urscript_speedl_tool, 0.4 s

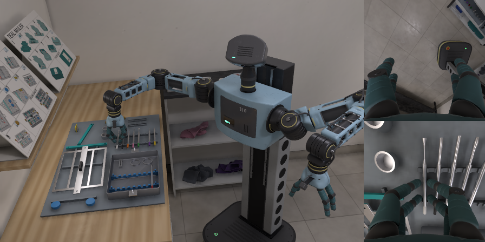R -379 945 1446, -6 100 0, 99 6 9, 10, tips 19 -13 131, 19 13 131, -19 13 131, -19 -12 131. L 384 869 885, 0 100 0, -67 0 74, 112, tips 19 66 131, 19 -66 131, -19 -66 131, -19 66 131. Base. Camera 980, -3 51 86, 100 6 0

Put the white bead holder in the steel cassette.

speedl(in_tool([-0.001, 0.001, 0.006, 0.00, 0.00, 0.00]), a=5) # right
rq_move(236) # right
set_thumb([0.000, 0.005, 0.000]) # right
set_index([0.000, -0.007, 0.000]) # right
set_middle([0.000, -0.005, -0.001]) # right
set_ring([0.000, 0.007, 0.000]) # right
speedl(in_tool([0.000, 0.000, 0.000, 0.00, 0.00, 0.00]), a=5) # left
rq_move(0) # left
set_thumb([0.000, 0.000, 0.000]) # left
set_index([0.000, 0.000, 0.000]) # left
set_middle([0.000, 0.000, 0.000]) # left
set_ring([0.000, 0.000, 0.000]) # left
set_base([0.000, 0.000, 0.000])
